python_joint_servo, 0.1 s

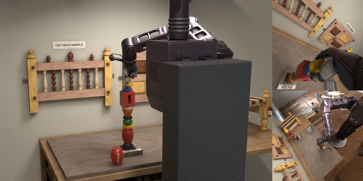R joints 112 18 -119 87 74 -72 99, 597 -62 354, 0 1 -100, 90 -43 -1, 36, tips 13 14 104, 20 63 105, 5 63 105, -8 34 49, -18 34 45. Torso joints 859. Base. Camera -898 576 631, 89 -41 -19, -42 -91 0
arm.servo_j([1.950, 0.316, -2.073, 1.524, 1.294, -1.257, 1.722])
arm.gripper.move(0.036)
arm.move_thumb(0.013, 0.014, 0.104)
arm.move_index(0.020, 0.063, 0.105)
arm.move_middle(0.005, 0.063, 0.105)
arm.move_ring(-0.008, 0.034, 0.049)
arm.move_little(-0.018, 0.034, 0.045)
torso.move(0.859)
base.move(0.000, 0.000, 0.000)

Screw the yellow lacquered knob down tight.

arm.servo_j([2.002, 0.113, -2.238, 1.317, 1.562, -1.391, 2.039])
arm.gripper.move(0.021)
arm.move_thumb(0.014, 0.025, 0.102)
arm.move_index(0.019, 0.057, 0.105)
arm.move_middle(0.005, 0.058, 0.104)
arm.move_little(-0.017, 0.034, 0.045)
